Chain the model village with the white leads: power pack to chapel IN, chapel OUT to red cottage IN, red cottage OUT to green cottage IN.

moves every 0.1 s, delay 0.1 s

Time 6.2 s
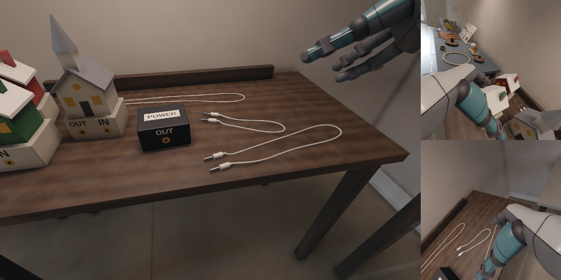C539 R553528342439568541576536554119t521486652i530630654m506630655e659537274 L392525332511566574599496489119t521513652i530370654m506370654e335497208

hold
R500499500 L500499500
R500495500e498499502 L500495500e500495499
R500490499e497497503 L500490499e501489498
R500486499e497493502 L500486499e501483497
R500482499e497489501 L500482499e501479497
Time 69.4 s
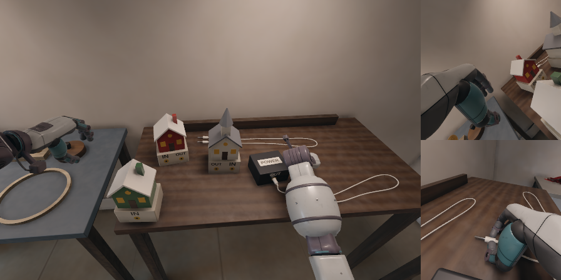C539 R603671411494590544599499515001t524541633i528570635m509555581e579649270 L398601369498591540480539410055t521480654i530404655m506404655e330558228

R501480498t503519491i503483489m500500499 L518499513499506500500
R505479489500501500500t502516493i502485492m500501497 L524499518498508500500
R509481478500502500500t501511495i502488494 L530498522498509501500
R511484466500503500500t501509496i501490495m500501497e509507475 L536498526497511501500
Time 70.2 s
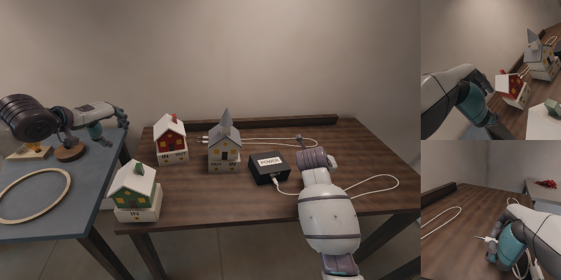C539 R607657392497589545599498510000t524543633i528569636m509556578e583652257 L422600386507594533456533416055t521480654i530404655m506404655e340577255

R477495457499503498500t503520490i500482488e489509467 L542501531497514501500
R468499463499503497500e484508473 L541500531496514501500
R462501469499504497500e493505480 L542501531496514502500
R455502476499504496500t504519490e499502489 L542500532497515502500
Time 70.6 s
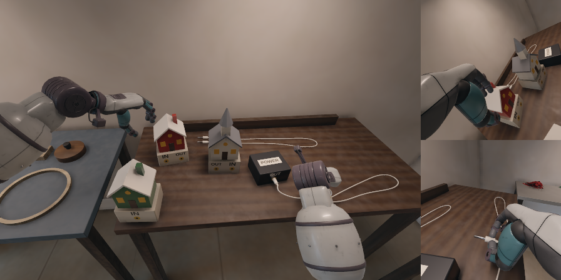C539 R599654374502589545600494506000t523543633i529569635m509556578e579656243 L440600399511596526439527426055t521480654i530404655m506404655e353582278

R452503483498503496500e491502496 L543500531497515502500
R450502489498502496500e478503503 L543499530496515503500
R448502494499502495500e472504507 L544500529496516503500
R447502498499502495500e470503511 L545502527496516504500
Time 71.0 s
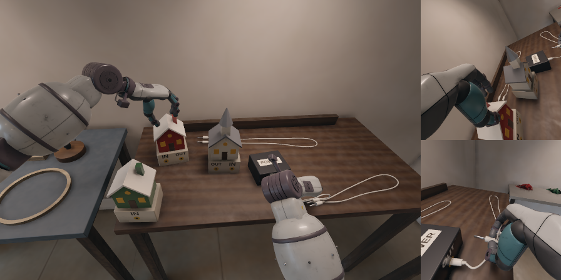C539 R580655365510589544599488501000t523543633i529569635m509556578e574658240 L459600412513598518423521440055t521480654i530404655m506404655e369582299

R447502501499502495500e465502514 L547502524497516504500
R448500506499502495500e458501515 L549501520497516504500
R449503508498502496500e459499516 L550506516497516505500
R450502511499502496500t504516492i501485491e464497521 L550507512497517505500
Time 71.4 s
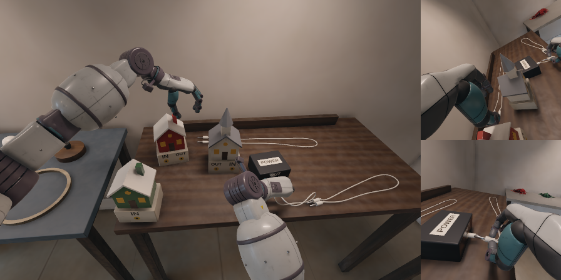C539 R558656365519589542598480498000t523543633i529569635m509556578e559659245 L479601421511599509409513460055t521480654i530404655m506404655e392578317

R451502515499501495500t504512494i501489493m500500499e467495523 L551507508498516505500
R453505518499501495500t503509496i499491495e475493529 L552512503498516505500
R456505522499501496500t503509496i498491495e485490536 L550512501498515505500
R465509523499501497500t503510495m500500501e492489535 L542516500499512504500
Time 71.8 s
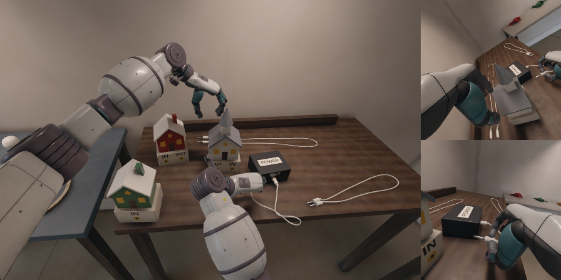C539 R538657371527588540596473495000t524543633i529569635m509556577e546657255 L501605425505600502401505484055t521480654i530404655m506404655e416573329

R474515522499501498500t503512494i502489494e494490529 L532524499499509503500
R484518518t503514493i503487492e500493521 L517526499500505502500
R492516515t503516492i503485491e502495513 L507521499500502501500
R498511508t503518491i503483490 L501513499
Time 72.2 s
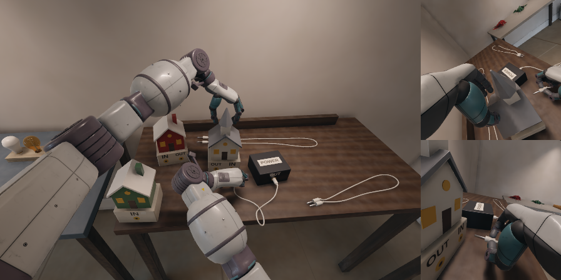C539 R526663380531587539595468494000t525543633i528569636m509556578e543652268 L514613425500600500400500498055t521480654i530404655m506404655e432572333

Rt504520490i502481488 L501505499
Rt503518491i501483489
Rt503514493i502487492m500500499 L500500500
Rt502510496i501491495m500501498
